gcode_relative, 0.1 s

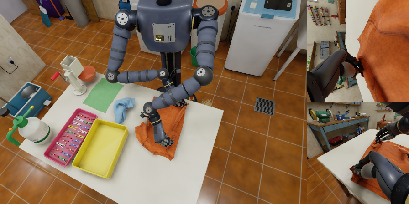R 378 131 915, 6 62 -78, 99 3 11, 0, tips 16 44 125, 23 49 125, 8 53 128, -13 47 121, -28 49 109. L 636 66 915, 8 70 -71, -98 19 8, 0, tips 15 -39 125, 21 -53 126, 3 -50 127, -13 -47 122, -28 -49 109. Base. Camera 968 147 1879, -51 -18 -84, -15 98 -12

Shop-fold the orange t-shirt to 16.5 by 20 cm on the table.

T1 G91 G1 X-0.2 Y-0.5 Z0.0
T2 G91 G1 X-0.1 Y-0.6 Z-1.2 A0.2 B-0.1 C0.0 S0.5
